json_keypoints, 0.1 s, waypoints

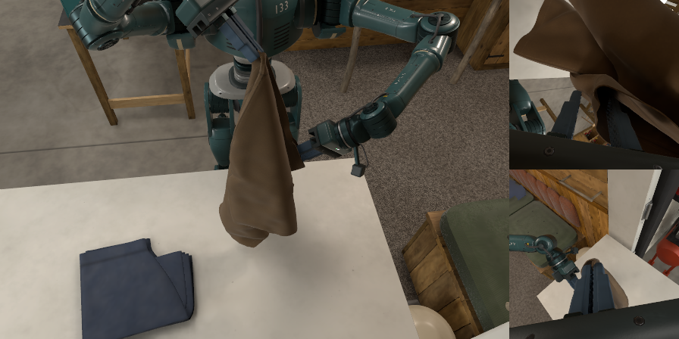R 518 -60 696, 48 60 -64, 81 -59 6, 2. L 492 44 366, -11 -77 -63, 24 -64 73, 33. Base. Camera 1025 -117 1086, -57 7 -82, 12 99 0
{"right": {"points": [460.5, -131.3, 772.8, 509.6, -53.1, 695.4, 527.2, -66.0, 696.7]}, "left": {"points": [505.5, 136.3, 441.6, 498.0, 27.3, 385.4, 485.3, 60.8, 346.7]}, "base": [0.0, 0.0, 0.000]}

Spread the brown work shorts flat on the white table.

{"right": {"points": [460.0, -131.3, 772.9, 510.0, -53.7, 695.6, 526.2, -65.6, 696.8]}, "left": {"points": [504.1, 137.1, 441.9, 495.7, 31.9, 381.3, 486.3, 57.8, 351.3]}, "base": [0.4, 0.5, 0.001]}
